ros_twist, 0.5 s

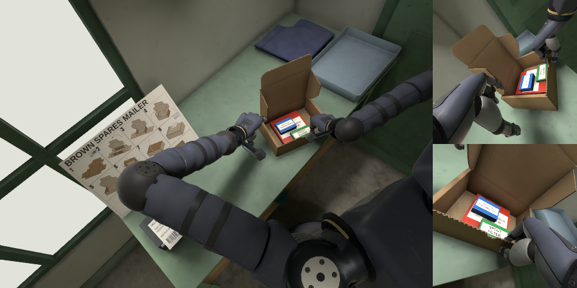R 427 -123 848, 4 3 -100, 97 -23 4, 0, tips 14 43 122, 16 55 127, 6 45 62, -10 43 56, -22 42 51. L 503 71 927, 16 -28 -95, -47 82 -32, 57, tips 15 2 125, 15 -97 126, 6 -44 74, -10 -40 66, -22 -39 59. Camera 69 321 1712, 51 -11 -86, -43 -89 -14

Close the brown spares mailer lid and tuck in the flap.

right_twist: {linear: {x: 0.000, y: -0.001, z: 0.003}, angular: {x: 0.00, y: 0.00, z: 0.00}}
right_gripper: {position: 0.018}
right_thumb: {thumb_x: 0.000, thumb_y: -0.052, thumb_z: 0.006}
right_index: {index_x: -0.004, index_y: 0.048, index_z: 0.001}
right_middle: {middle_x: 0.000, middle_y: -0.001, middle_z: 0.013}
right_ring: {ring_x: 0.000, ring_y: -0.005, ring_z: 0.010}
right_little: {little_x: 0.000, little_y: -0.002, little_z: 0.005}
left_twist: {linear: {x: 0.086, y: 0.117, z: -0.031}, angular: {x: 0.21, y: 0.08, z: -0.47}}
left_gripper: {position: 0.072}
left_thumb: {thumb_x: 0.000, thumb_y: 0.007, thumb_z: -0.002}
left_index: {index_x: 0.000, index_y: -0.007, index_z: -0.002}
left_middle: {middle_x: 0.000, middle_y: 0.000, middle_z: 0.000}
left_ring: {ring_x: 0.000, ring_y: 0.000, ring_z: 0.000}
left_little: {little_x: 0.000, little_y: 0.000, little_z: 0.000}
